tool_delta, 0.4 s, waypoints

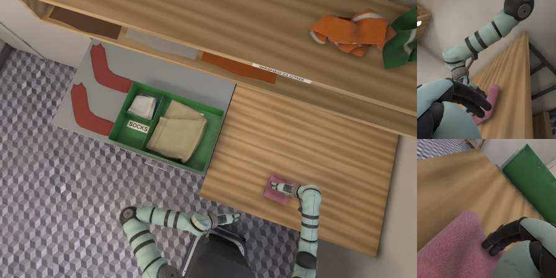R 357 1266 5, 0 100 0, -92 0 40, 56, tips 13 5 105, 18 74 106, 3 73 105. L 108 1196 -125, 37 93 7, -91 37 -17, 52, tips 12 -7 105, 18 -72 105, 3 -72 105. Base. Camera 2073, 0 98 21, 100 0 0

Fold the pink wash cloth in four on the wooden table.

R502500501500500503501t499500499i500500499m501501501 L500500500500500500501t500500500i500501500m500501500
